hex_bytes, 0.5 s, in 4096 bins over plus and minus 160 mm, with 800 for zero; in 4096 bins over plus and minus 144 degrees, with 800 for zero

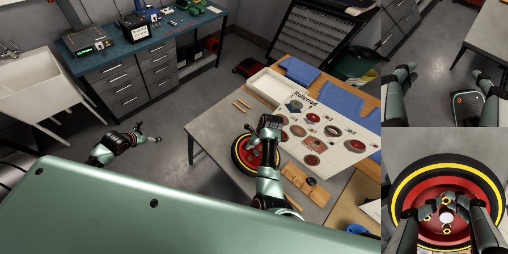R 319 706 301, 0 100 0, 76 -1 65, 5, tips 0 -12 145, 12 10 146, -12 11 146. L -211 646 342, 25 79 56, 92 0 -40, 107, tips 0 63 145, 12 -61 147, -12 -62 147. Base. Camera 797, 0 86 51, 100 0 0

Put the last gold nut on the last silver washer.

82081C8038047FDB47FFF80080080080080080080080080080080080080080080026F800800800800800800800800800800800800
